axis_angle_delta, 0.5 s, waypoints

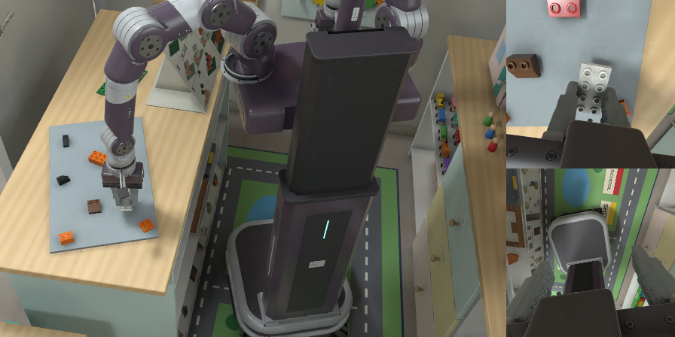R 327 -119 959, 0 0 -100, 0 -100 0, 94. L -88 516 839, -1 1 -100, -18 -98 -1, 31. Base. Camera -1070 444 2065, 64 -17 -75, -18 -98 6

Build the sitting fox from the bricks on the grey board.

right position: 0.1 0.0 0.0
left position: 19.2 -0.7 2.2; rotation: -0.08 -0.05 -1.00 7.5; gripper: 2.1
base: 0.0 0.0 0.0
